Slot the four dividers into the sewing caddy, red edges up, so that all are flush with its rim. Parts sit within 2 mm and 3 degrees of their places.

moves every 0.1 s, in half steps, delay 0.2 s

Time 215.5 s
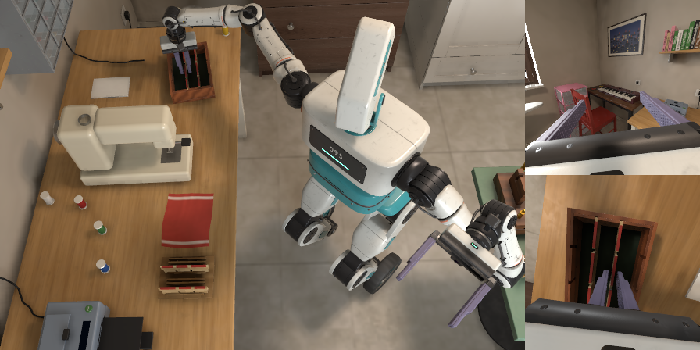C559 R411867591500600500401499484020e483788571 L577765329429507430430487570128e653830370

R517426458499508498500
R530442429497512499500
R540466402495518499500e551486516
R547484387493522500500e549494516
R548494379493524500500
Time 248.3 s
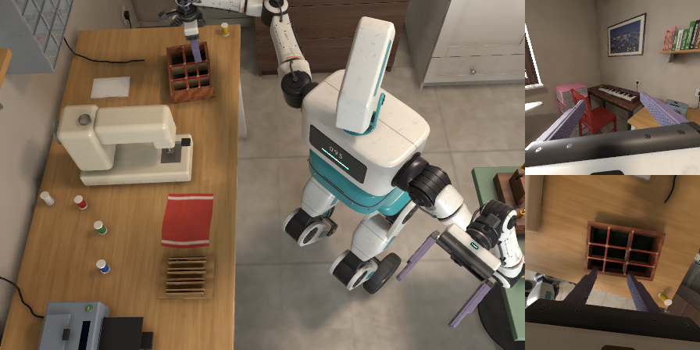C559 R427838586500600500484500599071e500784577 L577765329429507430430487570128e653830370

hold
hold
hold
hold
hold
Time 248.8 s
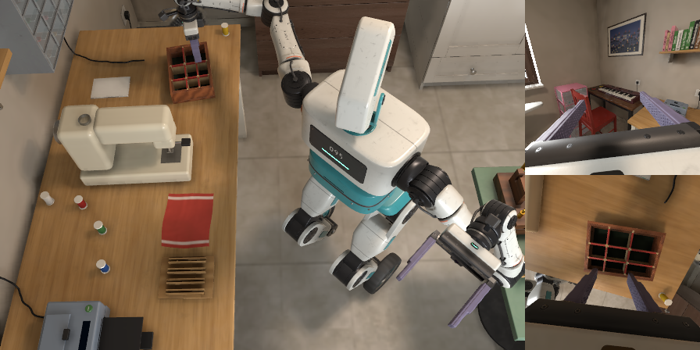C559 R427839586500600500484500599071e500784577 L577765329429507430430487570128e653830370

hold
hold
hold
hold
hold
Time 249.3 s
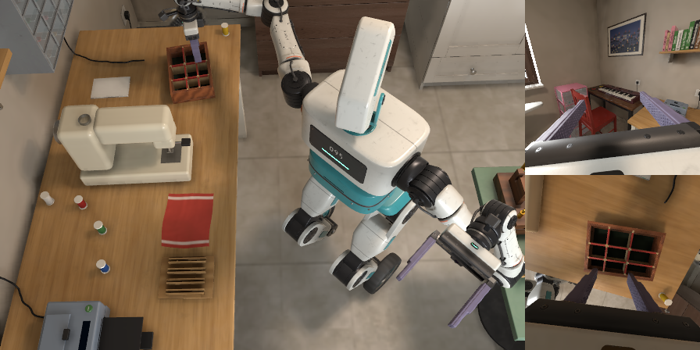C559 R427839586500600500484500599071e500784577 L577765329429507430430487570128e653830370

done
